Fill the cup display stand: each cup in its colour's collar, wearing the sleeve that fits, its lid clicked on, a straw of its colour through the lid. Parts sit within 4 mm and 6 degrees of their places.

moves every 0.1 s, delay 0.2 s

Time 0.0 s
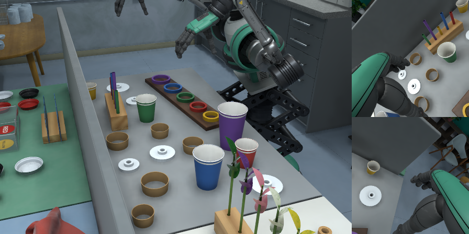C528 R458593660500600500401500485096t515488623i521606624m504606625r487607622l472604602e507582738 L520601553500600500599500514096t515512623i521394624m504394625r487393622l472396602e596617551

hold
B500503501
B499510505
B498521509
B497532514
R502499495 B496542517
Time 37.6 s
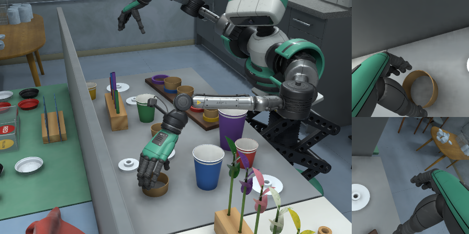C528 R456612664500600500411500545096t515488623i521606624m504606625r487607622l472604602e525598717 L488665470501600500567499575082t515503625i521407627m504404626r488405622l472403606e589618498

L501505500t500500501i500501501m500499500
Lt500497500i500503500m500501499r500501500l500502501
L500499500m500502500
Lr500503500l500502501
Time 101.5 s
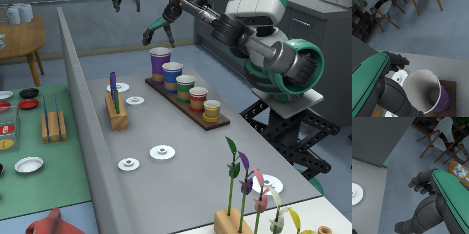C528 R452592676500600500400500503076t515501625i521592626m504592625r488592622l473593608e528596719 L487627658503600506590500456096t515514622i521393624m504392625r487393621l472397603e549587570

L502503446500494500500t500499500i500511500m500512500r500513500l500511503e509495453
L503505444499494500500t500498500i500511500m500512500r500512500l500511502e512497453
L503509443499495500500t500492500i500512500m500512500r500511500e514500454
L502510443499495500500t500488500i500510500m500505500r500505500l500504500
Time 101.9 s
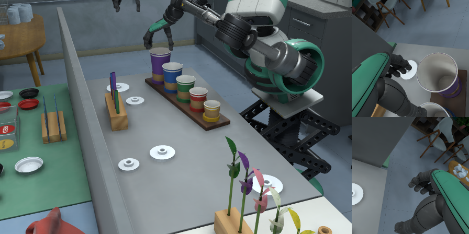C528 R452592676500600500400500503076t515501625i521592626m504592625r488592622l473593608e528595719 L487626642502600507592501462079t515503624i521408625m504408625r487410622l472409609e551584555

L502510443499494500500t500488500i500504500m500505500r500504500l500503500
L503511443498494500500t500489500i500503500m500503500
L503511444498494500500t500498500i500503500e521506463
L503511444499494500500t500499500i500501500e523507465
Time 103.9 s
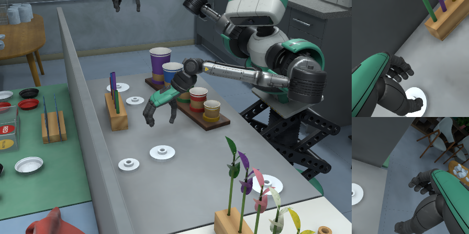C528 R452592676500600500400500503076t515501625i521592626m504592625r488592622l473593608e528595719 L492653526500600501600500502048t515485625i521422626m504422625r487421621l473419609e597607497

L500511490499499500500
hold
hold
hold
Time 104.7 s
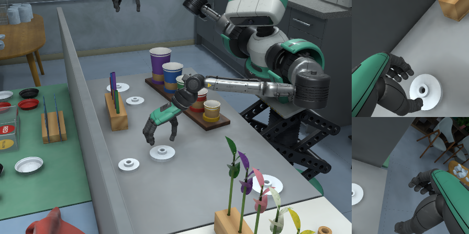C528 R452592676500600500400500503076t515501625i521592626m504592625r488592622l473593608e528595719 L492661515500600500600500506047t515484625i521422626m504423625r487421622l473419609e599610496

L500515500t500496500i500502500m500501500
L501509500t500499500
Lt500497500i500503500m500502500
Lt499500500i500501500m500501500
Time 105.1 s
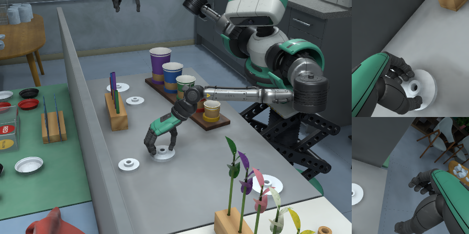C528 R452592676500600500400500503076t515501625i521592626m504592625r488592622l473593608e528596719 L492670514501600500600499506039t515480625i521426626m504426625r488427622l473424609e599612496

hold
hold
L500501500t500495500i500505500m500505500r500505500l500504500
hold
Li500506500m500505500r500505500l500504500
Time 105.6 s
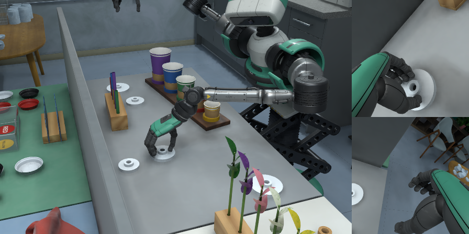C528 R452592676500600500400500503076t515501625i521592626m504592625r488592622l473593608e528595719 L493671515500600500600500506035t515479625i521428625m504428625r488427622l473425609e599612496

Lt500495500i500506500m500505500r500505500l500505500
Lt500500499i500501500m500506500r500505500l500505500
Lt500496499i500503499m500501499r500506500l500507500
L501502500500500500500t500491498i500503499m500500499
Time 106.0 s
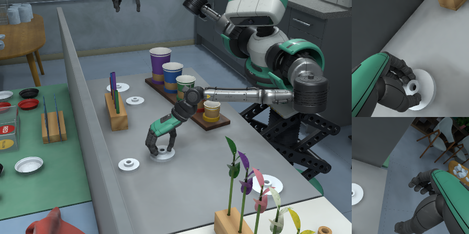C528 R452592676500600500400500503076t515501625i521592626m504592625r488592622l473593608e528595719 L492670515500600500600500506027t515475625i521433626m504434626r488434622l473431609e599612496

hold
hold
Li500505499m500503499l500501500
Lt501493499
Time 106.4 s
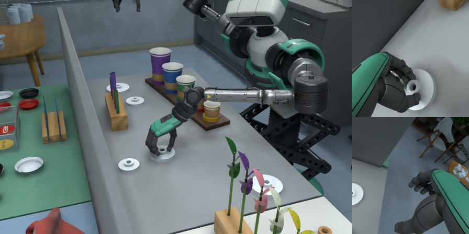C528 R452592676500600500400500503076t515501625i521592626m504592625r488592622l473593608e528595719 L493671515500600500600500506026t515474624i521433626m504433625r488439622l473437609e599612496

hold
hold
L501491501
L501479503
L503467513500501500500e502489501
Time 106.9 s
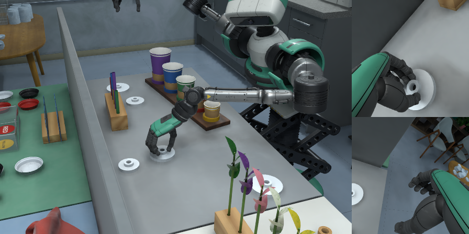C528 R452592676500600500400500503076t515501625i521592626m504592625r488592622l473593608e528595719 L493670515500600500600500506026t515474625i521433626m504433625r488439622l473437609e599612496

L506464524500502500500e502487501
L508465536500503500500e499487502
L510470544500503500500e497489503
L511474549500504500500e495486504
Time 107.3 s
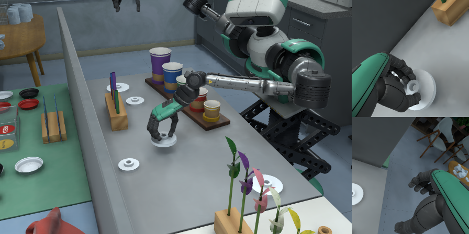C528 R452592676500600500400500503076t515501625i521592626m504592625r488592622l473593608e528595719 L494658521500600500600500504026t515474625i521433626m504434625r488439622l473437609e600609496

L512479551500504500500
L511481552500504500500
L512484553500504499500t502492498
L512485554500504499500
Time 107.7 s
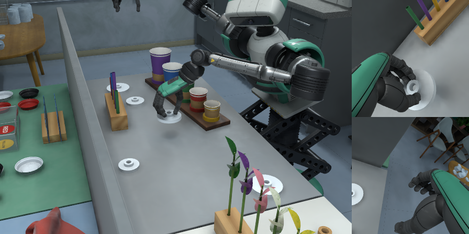C528 R452592676500600500400500503076t515501625i521592626m504592625r488592622l473593608e528595719 L499648542499600500600501499026t515474625i521433626m504434625r488439622l473437609e598604498

L512486554500504500500e482481512
L512487554501504500500e481480514
L512488554501505500500e479481516
L512488554500505500500e477481519
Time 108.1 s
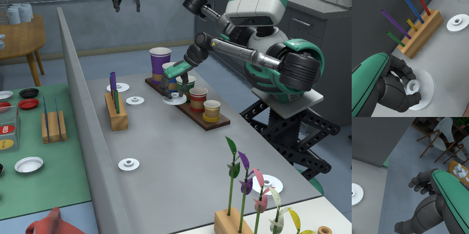C528 R452592676500600500400500503076t515501625i521592626m504592625r488592622l473593608e528596719 L503642564500600500600500493025t516474624i521433626m504434625r488439622l473437609e591598502

L512490554500504500500e476480522
L512491555500504500500e475480525
L512491555501504500500e475481528
L512494553501504500500e476484529
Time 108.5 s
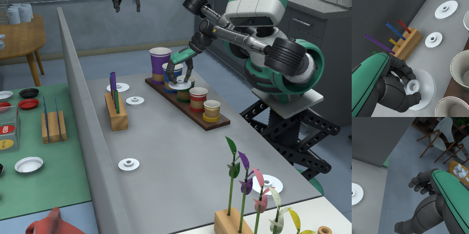C528 R452592676500600500400500503076t515501625i521592626m504592625r488592622l473593608e528596719 L508637586500600500599500487025t516474624i521433626m504434625r488439622l473437609e581589510

L511497548500504500500t500493499e478487528
L508503536500503500500e483491523
L505506523501502500500
L503505511501501500500
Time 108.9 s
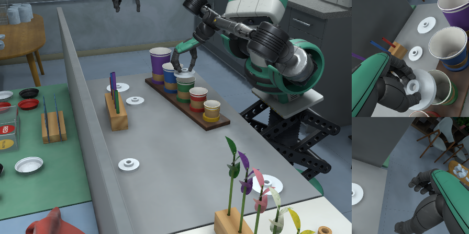C528 R452592676500600500400500503076t515501625i521592626m504592625r488592622l473593608e528596719 L513635607500600500598500481026t516474624i521433626m504434625r488439622l473437609e571582522

hold
L500500500
hold
hold
hold
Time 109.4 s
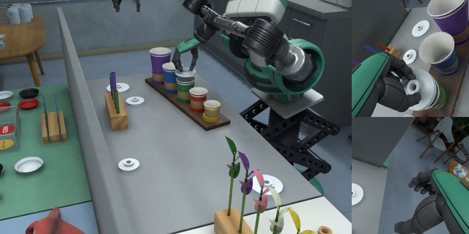C528 R452592676500600500400500503076t515501625i521592626m504592625r488592622l473593608e528596719 L514637611500600500598500480026t516474625i521433626m504434625r488439622l473437609e568581526

L501503499501500500500
L501507499502500500500
L500512499502500500500
L500516500
L501515500
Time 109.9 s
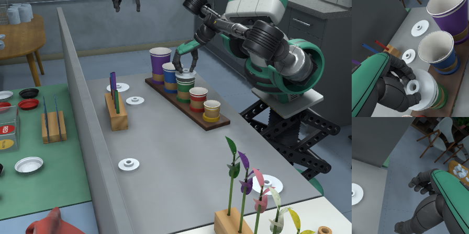C528 R452592676500600500400500503076t515501625i521592626m504592625r488592622l473593608e528596719 L514639611500600502598500480026t516474625i521433626m504434625r488439622l473437609e568582525

L501511500
L500508500
L500507500t499493498m500502499
L500509500
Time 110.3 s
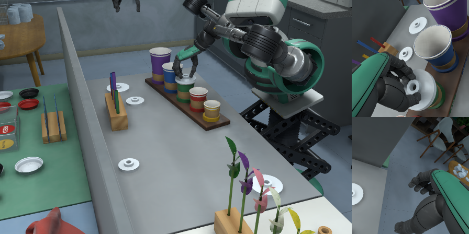C528 R452592676500600500400500503076t515501625i521592626m504592625r488592622l473593608e528596719 L514644611500600503598500480026t516474625i521433626m504434625r488439622l473437609e567584524

L500511499500500499500
L500512499e499501500
L500513499
hold
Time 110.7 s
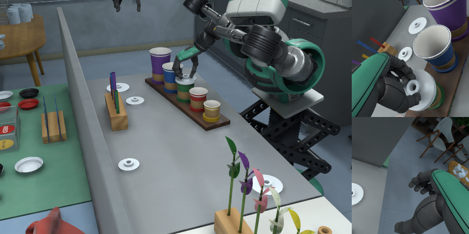C528 R452592676500600500400500503076t515501625i521592626m504592625r488592622l473593608e528595719 L514644611500600503598501480026t515475624i521434626m504434625r488439622l473437609e566585524

hold
L500508499t500496500i500502500m500501500
L501504499t500499500i500500501m500500501
L501501500t500501500i500499500m500499500r500499500l500499500
L501500500t500502500i500498500m500498500r500498500l500498500
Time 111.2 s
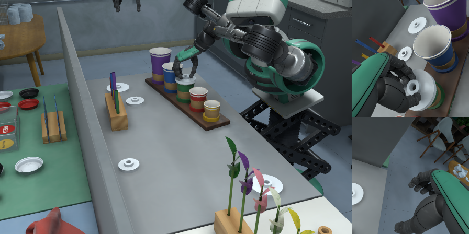C528 R452592676500600500400500503076t515501625i521592626m504592625r488592622l473593608e528596719 L514645611501600503598500480026t516475624i521434626m504434625r488439622l473437609e567584524

L501499500t500503500i500497500m500497500r500497500l500497500
L501497500t500503500i500496500m500497500r500496500l500496500
L500490500t500508500i500489500m500491500r500487500l500489500
L499483498m500491500r500486500l500487500
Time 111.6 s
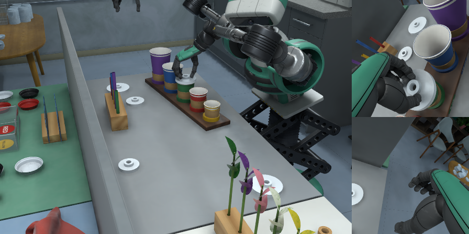C528 R452592676500600500400500503076t515501625i521592626m504592625r488592622l473593608e528596719 L514644611501600503598500480031t515477624i521431626m504432625r488437622l473435609e567584525

L496482490500498500500l500488500
L493485481500495500500i500498500r500494500l500493500
L487491467500491500500e515500486
L482496456500488500500r500499500
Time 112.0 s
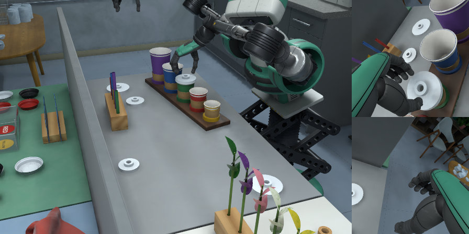C528 R452592676500600500400500503076t515501625i521592626m504592625r488592622l473593608e528596719 L513638609501600503598500482047t515484624i521421626m504422625r488423622l473421609e568583524

L479500449500487500500
L478503448499486500500
L479506448499486500500e513509485
L479506448499486500500e513507487
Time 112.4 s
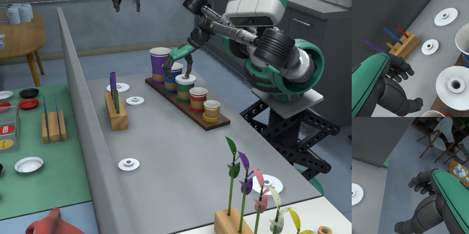C528 R452592676500600500400500503076t515501625i521592626m504592625r488592622l473593608e528596719 L506637591500600503600500498048t515485624i521421626m504422625r487421622l473419610e575585517

L479507448499486500500
L478508448499486500500
L478510448500486500500
L478509448500486501500e504508494
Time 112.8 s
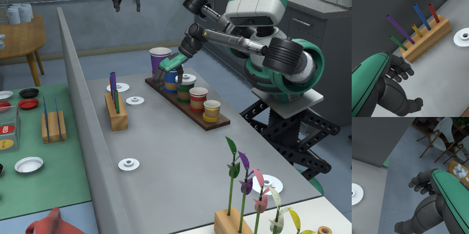C528 R452592676500600500400500503076t515501625i521592626m504592625r488592622l473593608e528596719 L497640569500600502598499519048t515485624i521421626m504422625r487421622l473419610e580589511

L479510449499486501500
L479509449499487501500
L479511449499487500500
L478511449499486500500
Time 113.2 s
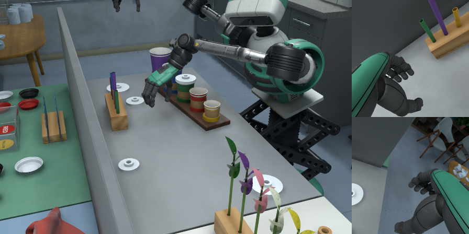C528 R452592676500600500400500503076t515501625i521592626m504592625r488592622l473593608e528595719 L487644548500600502593500538048t515485624i521421626m504422625r487421622l473419610e582593507

L478511449499486500500e492506502
L479511449500486500500e491505503
L479512450500487500500e488505505
L479513450499487501500
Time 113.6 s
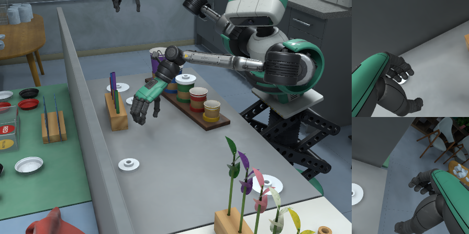C528 R452592676500600500400500503076t515501625i521592626m504592625r488592622l473593608e528596719 L478649526500600501584499555048t515485624i521421626m504422625r487421622l473419610e580597507

L479516452499487501500
L480517455499488500500
L485517467500491500500
L490514479500494501500
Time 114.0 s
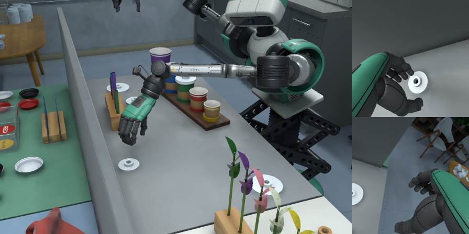C528 R452592676500600500400500503076t515501625i521592626m504592625r488592622l473593608e528596719 L470655505500600501572499570048t515485624i521421626m504422625r487421622l473419610e574600509

L495508490499497501500
hold
hold
hold
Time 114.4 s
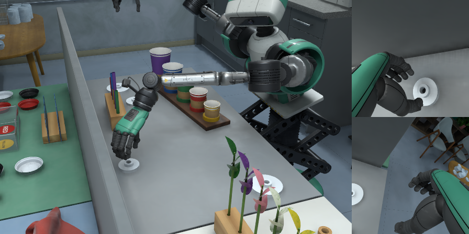C528 R452592676500600500400500503076t515501625i521592626m504592625r488592622l473593608e528596719 L466660497500600500566500575048t515485624i521421626m504422625r487421622l473419610e569604512

L500509501t500495500i500506500m500505500r500505500l500504500
L500519501
L500524501r500505500e498506500
L500522500t500497500m500501500l500503500
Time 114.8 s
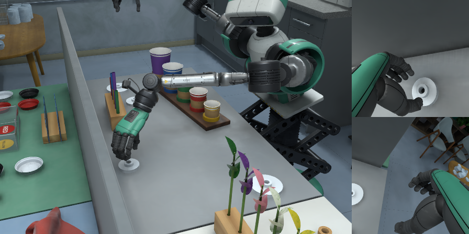C528 R452592676500600500400500503076t515501625i521592626m504592625r488592622l473593608e528595719 L466663497500600500566500575043t515483624i521424626m504424625r487423622l473421610e568605512

L500515501t500493499i500504499m500502499
L501509500t499501500i500501500m500501500
L501503500t499500500
Li500498500
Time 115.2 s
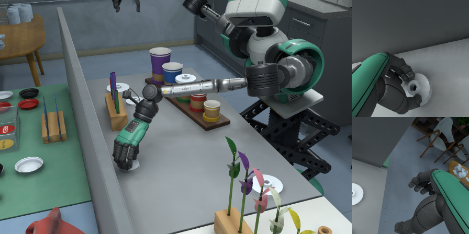C528 R452592676500600500400500503076t515501625i521592626m504592625r488592622l473593608e528596719 L466671498500600500567500575034t516477624i521429625m504428625r488427622l473425610e568608512

L500501500t500501501
hold
Lt500498500i500503500m500503500r500503500l500502500
Lt500495500i500504500m500505500r500505500l500504500
Lt500494500i500504500m500505500r500505500
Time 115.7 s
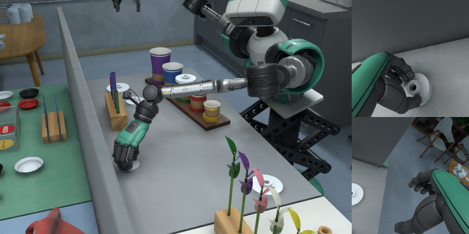C528 R452592676500600500400500503076t515501625i521592626m504592625r488592622l473593608e528596719 L466671497500600500567500575036t515479625i521428625m504428625r488427622l473425610e568608512

Li500505500m500505500r500505500l500504500
Lt500494500m500502500r500505500l500505500
Lt500494500i500499500m501500500r500505500l500505500
Lt500495498i500501499m500501499r500504500l500505500
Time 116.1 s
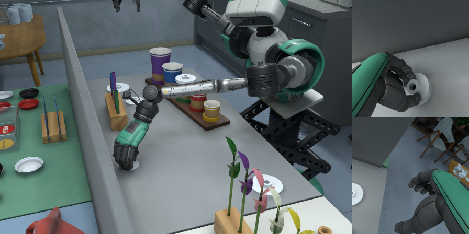C528 R452592676500600500400500503076t515501625i521592626m504592625r488592622l473593608e528596719 L466671497500600500566500575027t515475625i521432625m504433626r488433622l473430610e568608512

Lt501492498i500504499m500503499
hold
Ll500501500
hold
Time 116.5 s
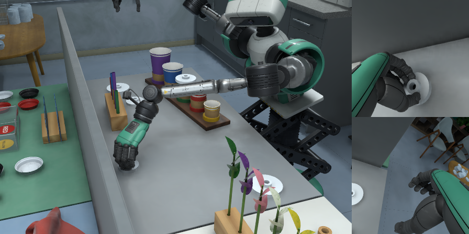C528 R452592676500600500400500503076t515501625i521592626m504592625r488592622l473593608e528596719 L466671497500600500567500575026t515473624i521432625m504433625r488438622l473435610e568608512

hold
L502492501
L504481504500499500500
L511472511500497500500
L520469520500496500500
L529472528500494500500e519480492
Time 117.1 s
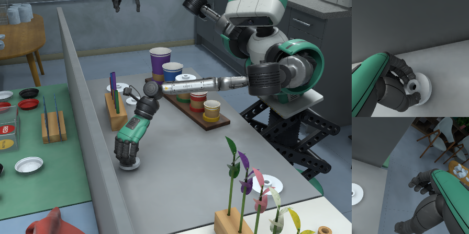C528 R451592676500600500400500503076t515501625i521592626m504592625r488592622l473593608e528596719 L467666498500600500566500575025t515473624i521432625m504433625r488438622l473436610e568607511

L534475534500493500500e521481493
L537480537500492500500e520483494
L538483539500492499500e517485496
L539485539500492499500e514486498
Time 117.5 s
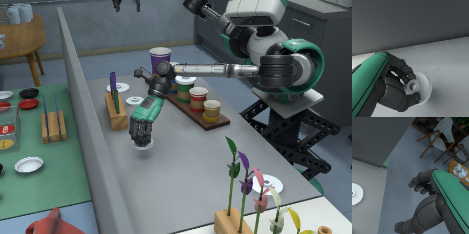C528 R452592676500600500400500503076t515501625i521592626m504592625r488592622l473593608e528595719 L479655510499600500559501581025t515473624i521432625m504433625r488438622l473436610e576599508

L539486539501492499500
L540488540501491499500
L539488540500491499500
L540490540500492499500e503487505
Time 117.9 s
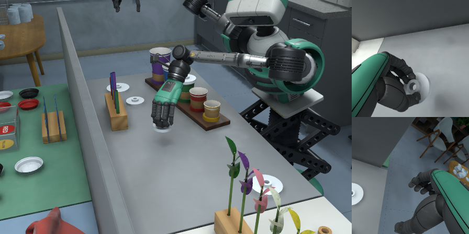C528 R452592676500600500400500503076t515501625i521592626m504592625r488592622l473593608e528595719 L495649526499600500549500587025t515473624i521432625m504433625r488438622l473436610e582594507

L540490540500492499500e501486507
L540491540501492499500e498486509
L539492541501491499500e495486510
L539492541500491499500e492485513
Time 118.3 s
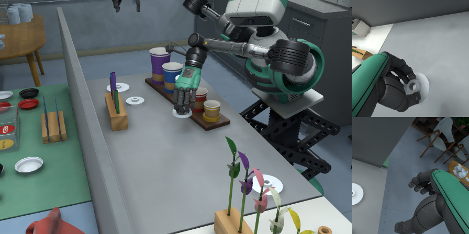C528 R452592676500600500400500503076t515501625i521592626m504592625r488592622l473593608e528596719 L511645543499600499538501592025t515473624i521432625m504433625r488438622l473436610e584589508

L540494541500492499500e490486515
L538496539501492499500e490486516
L535499536501493499500e489486518
L527504527500494499500
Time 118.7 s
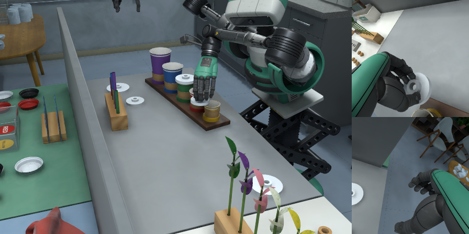C528 R452592676500600500400500503076t515501625i521592626m504592625r488592622l473593608e528596719 L527642559499600500527501596025t515473624i521432625m504433625r488438622l473436610e582584513

L518508518500496499500
L508506509
hold
L501500500t499493498
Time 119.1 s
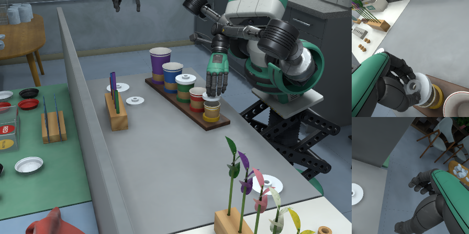C528 R452592676500600500400500503076t515501625i521592626m504592625r488592622l473593608e528596719 L537644569499600499520501598025t515473624i521432625m504433625r488438622l473436610e577579519

hold
hold
L500504501501500500500
L501509501502500499500
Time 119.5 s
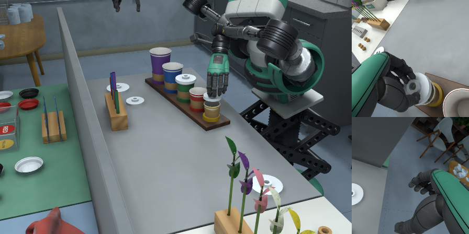C528 R452592676500600500400500503076t515501625i521592626m504592625r488592622l473593608e528596719 L537644569500600500520500598025t514473624i521432625m504433625r488438622l473436610e577579519

L501514500
L501516500501500500500
L500515500
L500512500t501494499
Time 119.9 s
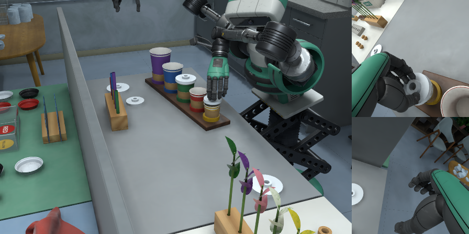C528 R452592676500600500400500503076t515501625i521592626m504592625r488592622l473593608e528596719 L537648569501600502520498598025t514473624i521432625m504433625r488438622l473436610e576581519

L500509500e498498503
L501507501e501493504
L501509500e500494505
L500511500e499497504
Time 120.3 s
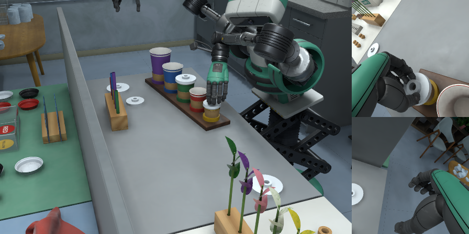C528 R452592676500600500400500503076t515501625i521592626m504592625r488592622l473593608e528596719 L537652569500600502520498598025t514473624i521433625m504433625r488438622l473436610e575582519

L500513500t501493499e498499503
L501513500
hold
hold
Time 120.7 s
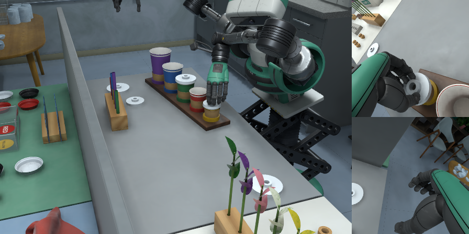C528 R452592676500600500400500503076t515501625i521592626m504592625r488592622l473593608e528596719 L537652569499600502520499598025t514473624i521433625m504433625r488438622l473436610e576579520

L501508500t501496499i500502500m500501500
L501503500t500499500i500500501m500500501
L501501500t500501500i500499500m500499500r500499500l500499500
L501500500t500502500i500498500m500498500r500498500l500498500
L501500501t500503500i500497500m500497500r500497500l500497500
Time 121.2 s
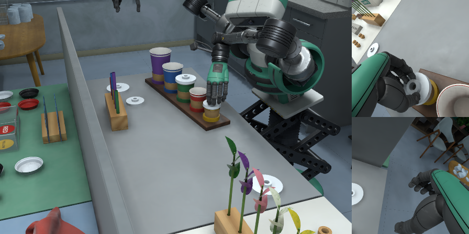C528 R452592676500600500400500503076t515501625i521592626m504592625r488592622l473593608e528596719 L537652569500600502520498598026t515474624i521432626m504433625r488438622l473436610e576579520

L501498501t500503500i500496500m500497500r500496500l500496500
L500491500t500510500i500490500m500492500r500487500l500489500
L499483498i500489500m500492500r500486500l500487500
L496482492500503500500i500494500l500489500
